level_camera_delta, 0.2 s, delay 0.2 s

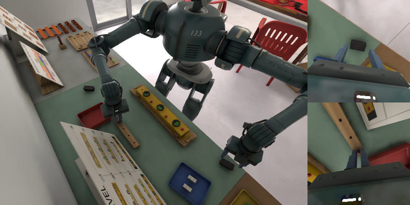R -141 672 431, 1 100 -1, -91 1 -40, 12. L 347 645 239, 0 100 0, 84 0 -54, 63. Base. Camera 707, 4 77 63, 100 -5 0

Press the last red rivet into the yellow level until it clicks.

R500481500500500500494 B500500500
